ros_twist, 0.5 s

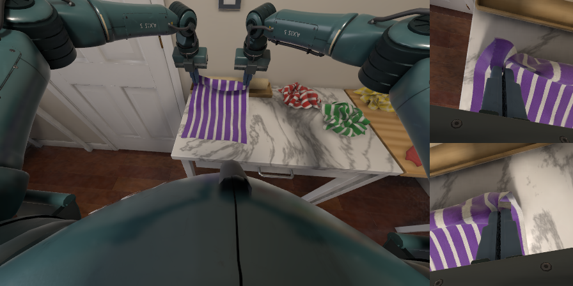R 642 -66 978, 26 0 -97, 0 -100 0, 2. L 638 138 979, 26 -2 -96, -1 -100 2, 2. Base. Head 6 54. Camera 102 7 1300, 58 6 -81, 10 -100 0

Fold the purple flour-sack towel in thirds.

right_twist: {linear: {x: 0.036, y: 0.000, z: -0.033}, angular: {x: 0.00, y: -0.01, z: 0.00}}
right_gripper: {position: 0.003}
left_twist: {linear: {x: 0.037, y: 0.000, z: -0.032}, angular: {x: 0.00, y: -0.01, z: 0.00}}
left_gripper: {position: 0.003}
cmd_vel: {linear: {x: 0.000, y: 0.000}, angular: {z: 0.000}}
head: {pan: 0.00, tilt: 0.00}
